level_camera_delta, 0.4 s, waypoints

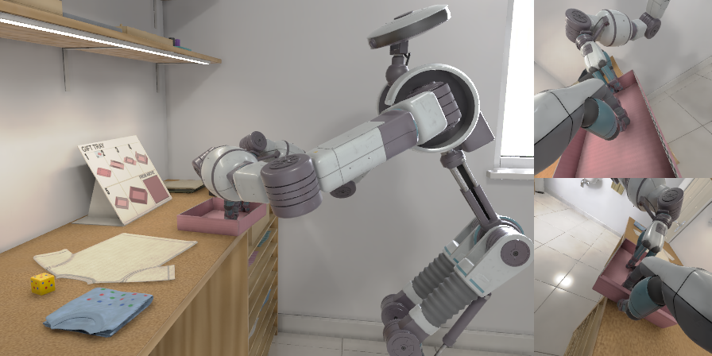R -72 398 1671, -1 100 -6, -32 -6 -95, 3, tips 22 54 151, 29 77 153, 6 78 153. L -118 405 1522, 3 99 15, -19 15 -97, 0, tips 18 -57 150, 30 -63 154, 4 -61 153. Base. Camera 428, 0 17 98, 100 0 0

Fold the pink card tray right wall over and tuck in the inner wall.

R499506497512500496497t503521491i500482493m500493497 L476470514500501501500t506480492i499517493m502506497 B500500500
